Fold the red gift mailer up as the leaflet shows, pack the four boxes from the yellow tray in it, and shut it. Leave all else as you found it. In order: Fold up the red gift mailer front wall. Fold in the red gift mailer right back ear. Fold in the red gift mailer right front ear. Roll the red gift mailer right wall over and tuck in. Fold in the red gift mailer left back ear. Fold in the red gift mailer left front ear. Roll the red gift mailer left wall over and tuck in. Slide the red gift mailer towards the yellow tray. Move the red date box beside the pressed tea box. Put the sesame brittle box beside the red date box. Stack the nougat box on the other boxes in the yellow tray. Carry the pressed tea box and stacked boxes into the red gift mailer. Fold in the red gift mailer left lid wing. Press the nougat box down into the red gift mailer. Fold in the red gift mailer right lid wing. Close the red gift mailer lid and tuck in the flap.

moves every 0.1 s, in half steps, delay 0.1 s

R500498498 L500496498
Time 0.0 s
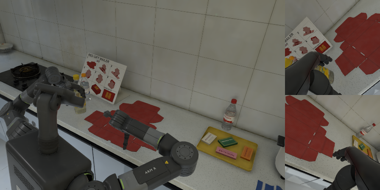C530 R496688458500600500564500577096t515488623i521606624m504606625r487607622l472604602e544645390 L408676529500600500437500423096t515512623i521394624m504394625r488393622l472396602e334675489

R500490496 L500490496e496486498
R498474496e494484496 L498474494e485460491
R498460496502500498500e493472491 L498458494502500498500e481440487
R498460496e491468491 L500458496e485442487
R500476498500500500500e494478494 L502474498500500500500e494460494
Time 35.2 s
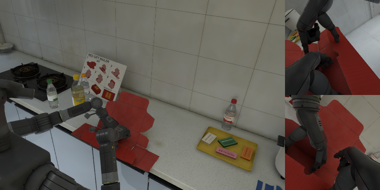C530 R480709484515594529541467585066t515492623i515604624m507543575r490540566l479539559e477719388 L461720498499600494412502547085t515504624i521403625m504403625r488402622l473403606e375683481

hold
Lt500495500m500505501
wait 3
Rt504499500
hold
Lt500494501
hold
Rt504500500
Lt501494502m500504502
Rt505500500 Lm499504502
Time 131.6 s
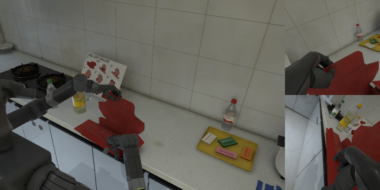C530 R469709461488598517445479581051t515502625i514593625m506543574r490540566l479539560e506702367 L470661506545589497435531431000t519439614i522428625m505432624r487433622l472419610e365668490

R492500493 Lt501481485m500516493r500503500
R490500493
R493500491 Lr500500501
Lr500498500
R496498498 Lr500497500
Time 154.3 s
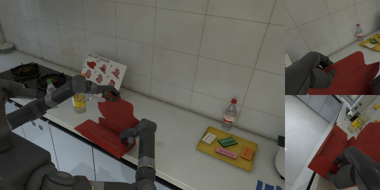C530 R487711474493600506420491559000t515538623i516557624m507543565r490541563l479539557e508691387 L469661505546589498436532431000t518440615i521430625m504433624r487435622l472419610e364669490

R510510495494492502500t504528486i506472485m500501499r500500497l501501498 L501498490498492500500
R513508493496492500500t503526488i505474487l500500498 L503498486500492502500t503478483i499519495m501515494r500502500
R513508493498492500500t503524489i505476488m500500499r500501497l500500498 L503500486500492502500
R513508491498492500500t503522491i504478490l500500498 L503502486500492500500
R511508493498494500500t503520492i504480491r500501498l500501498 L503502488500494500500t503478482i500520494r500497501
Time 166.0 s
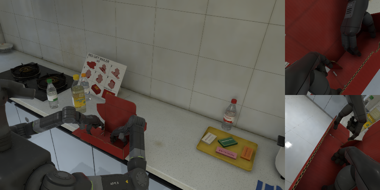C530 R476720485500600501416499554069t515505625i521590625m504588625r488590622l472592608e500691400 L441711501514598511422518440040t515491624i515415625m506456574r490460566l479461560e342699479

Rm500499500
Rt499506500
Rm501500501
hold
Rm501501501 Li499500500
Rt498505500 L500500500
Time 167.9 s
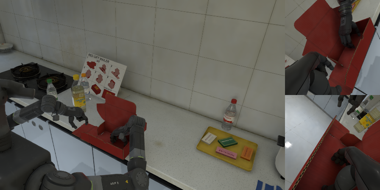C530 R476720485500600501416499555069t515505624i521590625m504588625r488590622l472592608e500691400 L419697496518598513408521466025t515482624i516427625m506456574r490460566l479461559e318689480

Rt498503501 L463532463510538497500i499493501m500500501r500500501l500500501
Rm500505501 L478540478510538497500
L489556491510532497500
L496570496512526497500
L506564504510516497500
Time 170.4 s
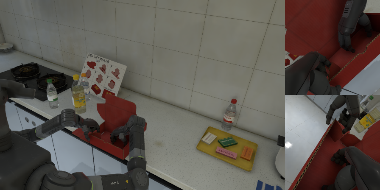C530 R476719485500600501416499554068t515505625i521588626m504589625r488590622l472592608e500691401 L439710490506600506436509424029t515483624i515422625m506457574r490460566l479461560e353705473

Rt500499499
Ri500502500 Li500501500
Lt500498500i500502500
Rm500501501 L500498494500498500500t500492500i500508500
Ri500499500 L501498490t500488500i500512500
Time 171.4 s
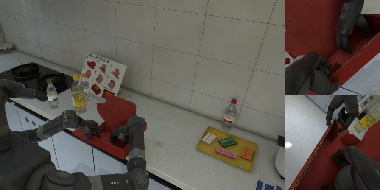C530 R476719485500600501416499554069t515505625i521589625m504589625r488590622l472592608e500691400 L440710487505600506437508423005t515468623i516440623m506457572r490460564l479461558e355706472

L505496492t503483495i502512496m500500497r500500497l501499497
L505494492502498498500t504480493i501510497m500500497r500500497
Rm500503500 L507494492t504479491i502512495m500500497r500500497l500500498
L511496493t505479490i502514493m500500497r500500497l500500498
L512494495500500500500t505478491i503517493m500500497l500500498
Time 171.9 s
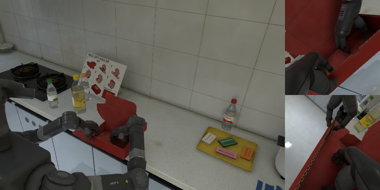C530 R476720485500600502416499554071t514503624i521589625m504588625r488590622l472592608e500691400 L440710486505600507438509422000t514462622i517445622m506456568r490460560l479460555e356706471

Lt505481493i503515495m500500497r500499497l500499498
Lt504485495i502510497m500500497l500499498
Rt502504501 Lt503490497i500505498
Ri500501500 Lt503494498i499501499m500499498r499499499l500499499
Rt503505501m501503501 Lt502496499i499499500m500499499
L506498502t501498499i500501500r500499500
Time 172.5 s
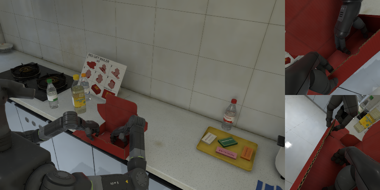C530 R476720485500600502416499554072t513501624i521589625m504589625r488590622l472592608e500691400 L441710486505600507438508422000t515464623i517445623m507456564r490459557l478459552e357706471

Rt503506500 L506498506t500500499i501501500m500501501r501501501l500501501
L505498510t500500499i501500500
Rt503506500 L503498514500502500500t500499500i500499500
Rm500502501 L499498516500506500500t500499500i500498500
Rt504506501 L493498518500508500500t500502499i500494500m500500501
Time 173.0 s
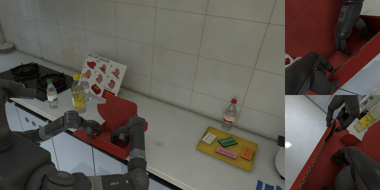C530 R476720485500600502416499554072t514503624i521590625m504590625r488590622l472592608e500691400 L442710487505600507438508422005t514470623i517443624m507456564r491460558l478459552e358705472

Rt504507501m500501501 L486500521500510500500t499508500i499485501m500499504r499500503l500500502
L480500521500514500500t499516500i499476501m500500506r499501504l501502503
Rm500500501 L477500518500516498500t499521500i499473500m500500506l501501505
L477500514500516498500t500521500i499480500m500500506r500500505
Rt504507500 L477498512500516500500t500517500i499485500l500500503
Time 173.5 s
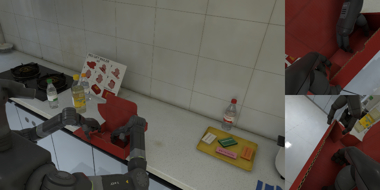C530 R476719485499600502416498554072t514503624i521590625m504591626r488590622l472592608e500691400 L439710492505600506430508429034t515486624i516418625m507456570r490460561l479461556e351705474

Rm500500501 L473498512500518500500t500514500i499490501r500499503
Rt504508500m500499500 L454490521502524498500t500510500i500489500l500500502
Rt504508501 L434482529502530496500i500494500r500500501
L415482534502534494500
L407492531502536494500
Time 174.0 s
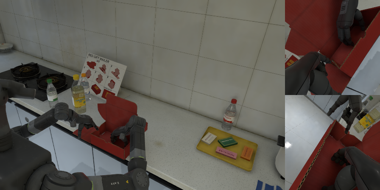C530 R476720485499600502416498554072t515503624i521590625m504590625r488590622l472592608e500691400 L427708497509599506415510448067t515509624i515398625m507456574r490460566l478461560e331701475

L404498529503534492500
Rt505509500m500499500 L402502527503534490500
L406506527505532486500
L414510528505530482500
Rt505510501m500498501 L426516527508526477500
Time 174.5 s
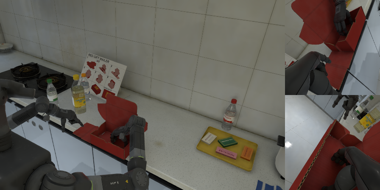C530 R476720485500600502416499554072t515503624i521590625m504590625r488590622l472592608e500691400 L404708504518598506405519474067t515509624i515397624m507456574r490460566l478461560e307696470

L438524523510522473500
L448532518510518471500
L454534519510516471500
Rm501498500 L461538517512514469500
L467536516512512471500
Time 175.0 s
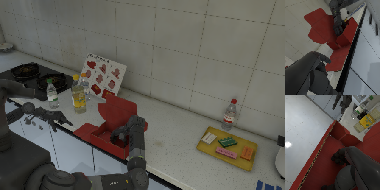C530 R476719485500600502416499554070t515504625i521590625m504590625r488590622l472592608e500691400 L388715511545589509411546496067t515509624i515397624m507456574r490460566l478461560e292699453

L479524510507508481500
Rt503509500 L494508504
hold
hold
hold
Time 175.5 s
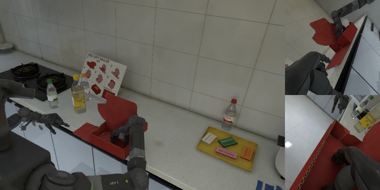C530 R476720485500600502416499554070t516504624i521590625m504590625r488590622l472592608e500691400 L384720513556582510417556502067t515509624i515397624m507456574r490460566l478461560e294703450

hold
Rt503509501 L506522504505504486500
L510548507508506473500
L513564509509506465500
L515562509511504465500
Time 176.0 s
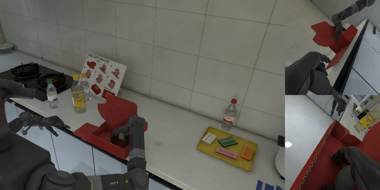C530 R476720485500600501416499554070t515505625i521590625m504589625r488590622l472592608e500691400 L386726514566574511425566506067t515509624i515397624m507456574r490460566l478461560e298709447

L525560510510504471500
L536558507508504479500
Rt503508500 L548542496505502486500e550522504
Rm500499501 L553520484
Rt502508500 L539488485
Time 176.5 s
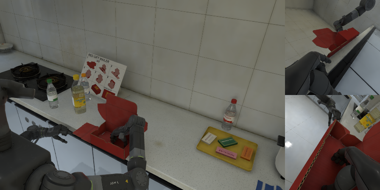C530 R476720485500600501416499554070t516505625i521590625m504589625r488590622l472592608e500691400 L395739515581557513441580513067t515509624i515397624m507456574r490460566l478461560e316720445

L519460491
L506442496500502504500
L504434496498502506500
L510428497497504510500
L516422497495506514500
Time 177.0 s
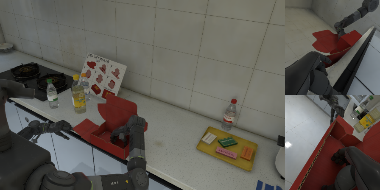C530 R476719485500600502416499554070t515505624i521590625m504589626r488590622l472592608e500691400 L400725513578561512438577513067t515509624i515398625m507456574r490460566l478461560e312718447

Rm500499500 L524416496494510522500e474452558
L535416495494514526500e483440573
L540422495494514530500e500438582
L544430495492516531500
Rt502508500 L549438494492516531500i500498499
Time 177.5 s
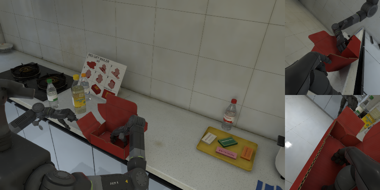C530 R476720485500600502416499554070t515504624i521590625m504589625r488590622l472592608e500691400 L408706512562579499423561518066t515509624i515399625m507456574r490460566l478461560e311704465

L553444494494516532500i500499499
L557450488496518532500i500499500
Rm500500501 L557456486498516530500i500501500
L539470489499510520500i500502501
Li500502501
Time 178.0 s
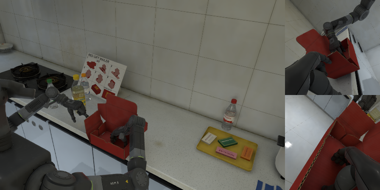C530 R476720485500600502416499554070t515505624i521590625m504589625r488590622l472592608e500691400 L420695509539592489412540527065t515509624i515401625m507456574r490460566l478461560e326691481

Li500502501
hold
hold
hold
Rt501507501 L514502495498508496500t500497500i500502500
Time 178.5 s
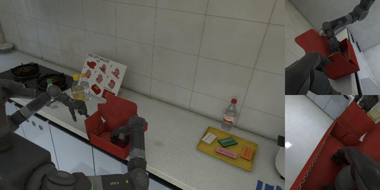C530 R476720485499600502416499554069t515505624i521590625m504589625r488590622l472592608e500691400 L420695509539592489412540527063t515509624i515404626m507456574r490460566l478461560e326691481

L529506494497516492500t500492500i500505499
L537508493497518490500t500488500i500508499
L535508493497516490500t500488500i500507499
L533508490497512492500t500488500i500509499
Rm499500500 L531508488497512492500t500489500i500504500
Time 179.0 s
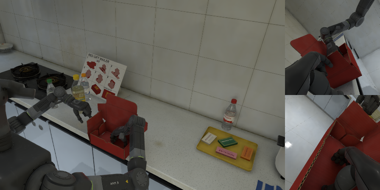C530 R476719485500600502416499554069t515505625i521590625m504589626r488590622l472592608e500691400 L428697508544588480420548537042t515493624i515417625m507456574r490460566l478461560e336693482

Rt501506500 L531506486495510492500t500496500i500504500
L533506486495508492500t500496500
L531504486497508492500i500504500
L531504486497508492500t501489499i501512499m500500498r500500498l500500498
Rm500501500 L531504484496506494500t500499500i500498500m500500501r500500501l501500500
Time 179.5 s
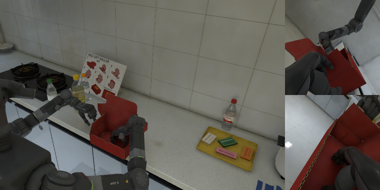C530 R476720485500600501416499554069t515505624i521590625m504589625r488590622l472592608e500691400 L436698505548583473427555541031t515486624i515424625m507456574r490460566l478461560e342695481

L529508484498504496500i499493500r500500501
L527512484i499487501r500500501l500500501
L523516484500500500500i499487501
L519520485i499490501
Rt501505501i500499500m501501501 L515522491
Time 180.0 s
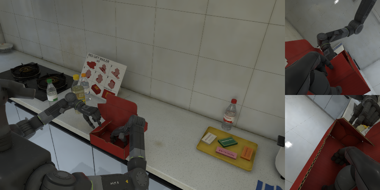C530 R476720485500600501416499554069t515505624i521590625m504589625r488590622l472592608e500691400 L443702501550581471430558542034t515486624i515417626m507456575r490460566l478461560e348697480

L510520495502500502500i500498500
L506514494504500506500i500501500
L506512496504500506500i500502500
L504510496504500506500i500503500
Rt501504500 Li500503500
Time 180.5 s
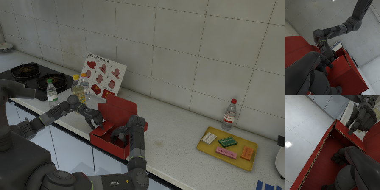C530 R476719485500600501416499554069t515505625i521589625m504589625r488590622l472592608e500691400 L444706500547584472428555543034t515486624i514416626m507456575r490460566l478461560e350698479

Li501504500
L500500500t500498500i501503500
Rt501504500 Lt500493499i501507499m500500498r500500498l501500499
L500500498502500502500m500500497l501500498
Rm500501500 L500504498507500511500t501493499i501508499r500499498
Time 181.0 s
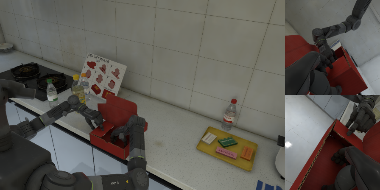C530 R476719485500600501416499554069t515505624i521589625m504589625r488590622l472592608e500691400 L444706500546584473427554543031t515484624i515419625m507456573r490460565l479461559e350698479

L500508498511498519500t501493500r500499498l500500498
Rt500504500 L500508498512498521500i501507500e499474516
L500506498512500521500t500494500i500507500m500500499e501474514
Rt500503500 L500506498511500519500i500508500
Rm500501501 L498506500509500515500t500495499
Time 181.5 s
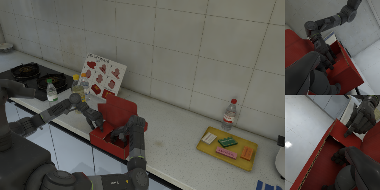C530 R476720485500600501416499554069t515505624i521589625m504589625r488590622l472592608e500691400 L444708500531593482419536547023t515478624i515423625m507456571r490459563l479461557e350692482

L498506500507500513500t501495499i501508499
L498504502505500510500
L498502500
hold
Rt501502501
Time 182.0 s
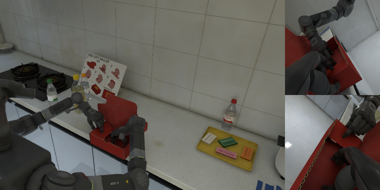C530 R476720485499600502416499554069t515505624i521589625m504589625r488590622l472592608e500691400 L444709500524596486417528548020t515475623i515424625m507456571r490459563l479461557e351690484

hold
hold
L500502500502500502500
L502502498504500506500
L502502498505500508500t501498500
Rt500502500 L500504498505500508500
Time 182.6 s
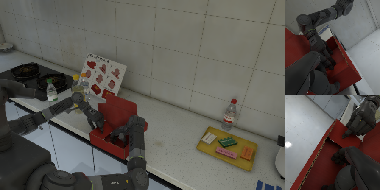C530 R476719485500600502416499554069t515505625i521589625m504589625r488590622l472592608e500691400 L444709500521597488416525549020t515476623i515425625m507456571r490459563l479461557e351690484

L498504500503500508500t501497500
L498502500503500508500
L498502500505500508500
Rm500502500 L496502500505500508500t500497500i500507500
L496502502503500508500
